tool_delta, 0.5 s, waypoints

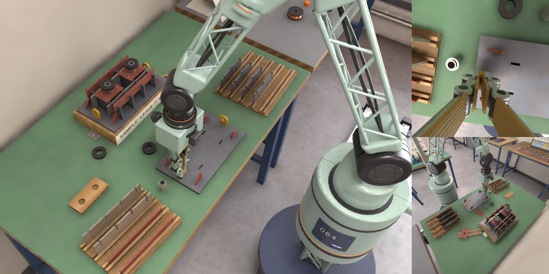R -45 1122 724, -2 100 -3, 55 4 83, 4. Base. Camera 2001, 3 80 60, 100 -3 0

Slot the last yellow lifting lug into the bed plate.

R500501507500500500496 B500500500
